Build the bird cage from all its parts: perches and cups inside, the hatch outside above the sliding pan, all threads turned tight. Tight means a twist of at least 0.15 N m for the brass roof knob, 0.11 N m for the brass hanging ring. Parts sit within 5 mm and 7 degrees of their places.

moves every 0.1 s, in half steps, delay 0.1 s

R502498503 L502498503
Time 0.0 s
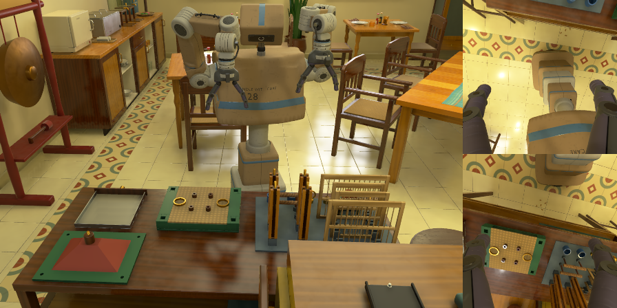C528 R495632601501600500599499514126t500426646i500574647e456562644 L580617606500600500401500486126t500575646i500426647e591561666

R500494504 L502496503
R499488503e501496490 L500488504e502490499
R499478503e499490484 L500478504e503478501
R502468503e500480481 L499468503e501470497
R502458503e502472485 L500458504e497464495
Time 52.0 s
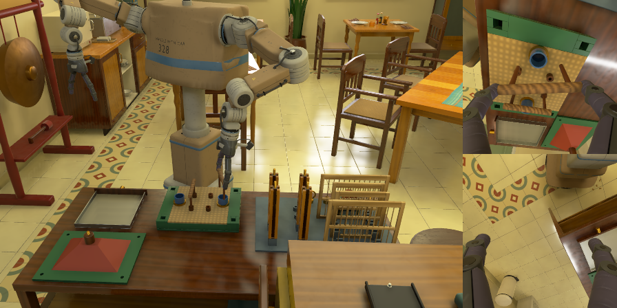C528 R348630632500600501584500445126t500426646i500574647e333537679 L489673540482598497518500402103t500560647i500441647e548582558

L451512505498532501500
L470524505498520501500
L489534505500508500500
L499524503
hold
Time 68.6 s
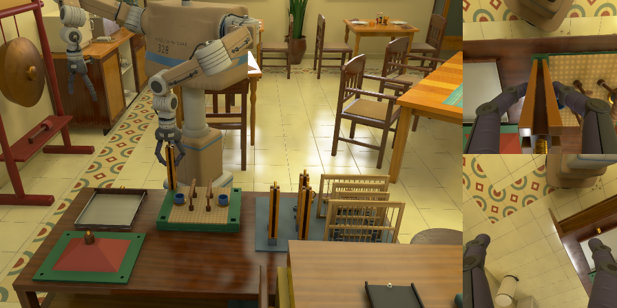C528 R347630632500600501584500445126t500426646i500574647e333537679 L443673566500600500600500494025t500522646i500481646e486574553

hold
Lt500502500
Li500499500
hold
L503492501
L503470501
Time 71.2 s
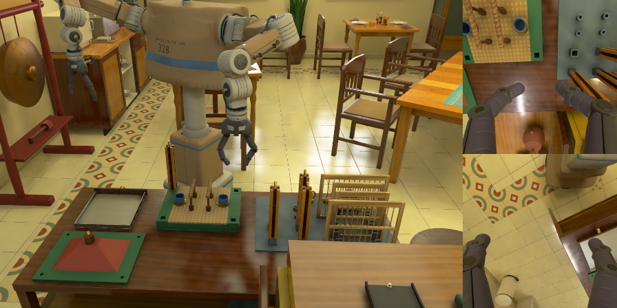C528 R348630632500600501584500445126t500426646i500574647e333537679 L505645514499600501600501494040t500529646i500472647e537555553

L582498434
L582502439
L577506447
L565510464
L543512485e473534491
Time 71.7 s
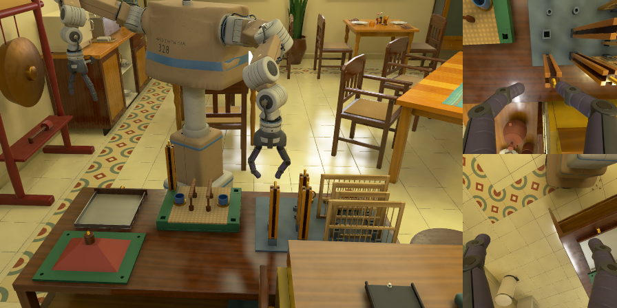C528 R348630632500600501584500445126t500426646i500574647e333537679 L527647497499600501600501494040t500529646i500472647e531559550

L522506498e487520494
L507500503e491508496
Le493504497
L497496507499500498500
hold
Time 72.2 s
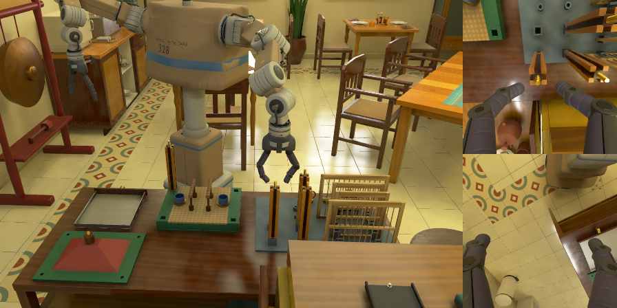C528 R348630632500600501584500445126t500426646i500574647e333537679 L532649496500600501600500493040t500529646i500472647e529563550

L499496506
L499502506
L499524506e490522495
L498550508497498499500e490546495
L500574507e483562496
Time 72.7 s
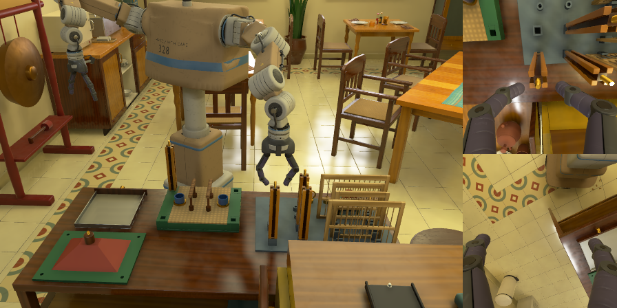C528 R348630632500600501584500445126t500426646i500574647e333537679 L532652496500600500600500493040t500529646i500472647e529565549

L502586506e471568499
L499576506e468564501
L499558506e470556505
L499536506e477540505
L500518504e487526506
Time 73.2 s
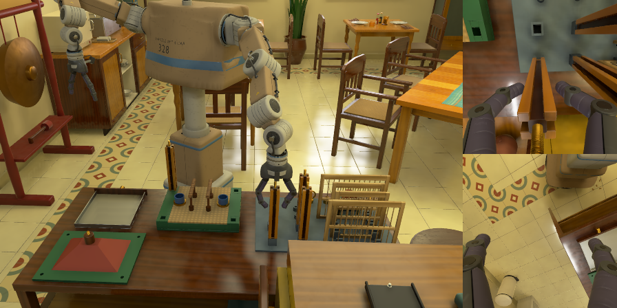C528 R348630632500600501584500445126t500426646i500574647e333537679 L532672496501600500600499494040t500529646i500472647e523581550

L499506506e493514504
Le496504500
hold
Lt500495500i500505500
hold
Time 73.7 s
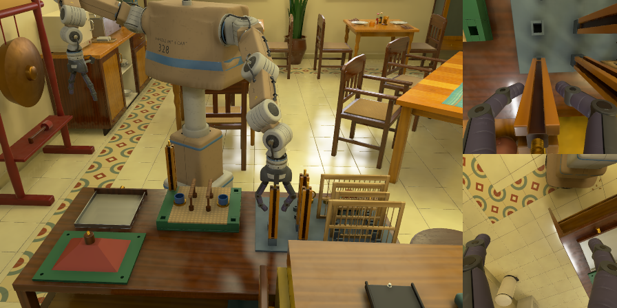C528 R348630632500600501584500445126t500426646i500574647e333537679 L531674496500600499600500494040t500529646i500472647e522584550

Lt500495500i500505500
Lt500495500i500505500
Lt500495500i500505500
Lt500495500i500502500
Lt500495500i500499500
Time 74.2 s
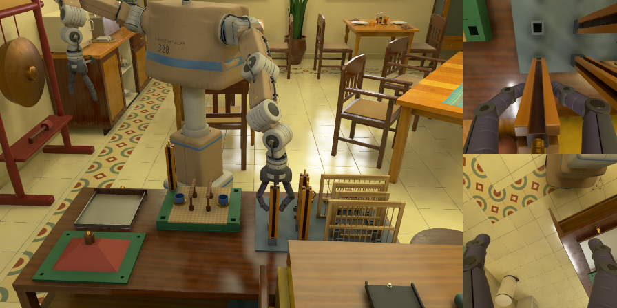C528 R348630632500600501584500445126t500426646i500574647e333537679 L531674496500600499600500494025t500520646i500478647e522584550

Lt500498499i500506498
Lt500495498i500513496
Lt500491496i500519494
Lt500490496i500517494
Lt500489496i500517494
hold
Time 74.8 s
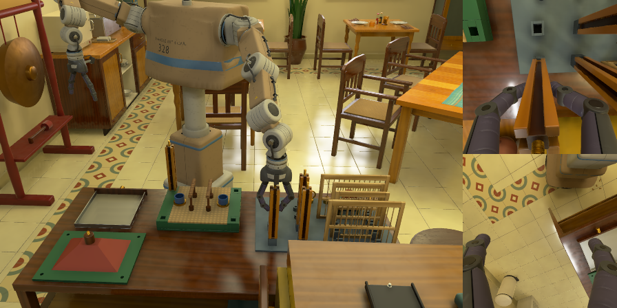C528 R348630632500600501584500445126t500426646i500574647e333537679 L531674496500600500600500494019t500518645i500482646e522584550

hold
L500468504
L498440504
L479426511500498500500
L452426521
